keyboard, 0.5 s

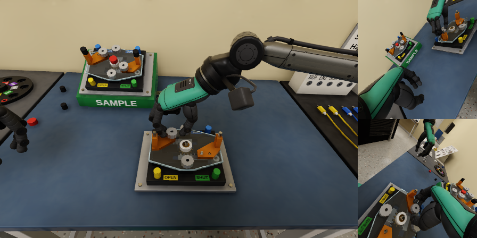R 3 300 276, -3 100 1, -100 -3 5, 28, tips 15 25 124, 24 68 125, 7 69 125, -10 42 60, -22 41 53. L -287 269 182, 0 100 0, -41 0 -91, 21, tips 15 -28 125, 24 -65 126, 6 -64 126, -10 -40 66, -22 -39 60. Base. Head -16 32. Camera 378, 4 69 73, 100 -6 0

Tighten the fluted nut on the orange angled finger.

R> d1 e1 l1 x7 thumb 0 3 0 index 0 -3 0 middle 0 -5 0 ring 0 -2 6 little 1 -2 5
